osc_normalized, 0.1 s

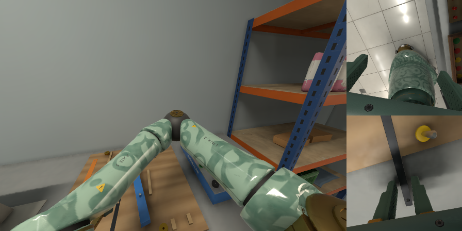R 384 -23 21, 1 0 -100, -55 -83 0, 23. L 331 350 63, -7 -1 -100, 49 -87 -3, 110. Base. Head -46 20. Camera 221 -67 424, 65 -67 -35, -72 -70 0

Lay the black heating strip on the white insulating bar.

[0.000, 0.000, 0.000, 0.000, 0.000, 0.000, 0.58, 0.000, 0.000, 0.000, 0.000, 0.000, 0.000, -1.00, 0.000, 0.000, 0.000, 0.000, 0.000]
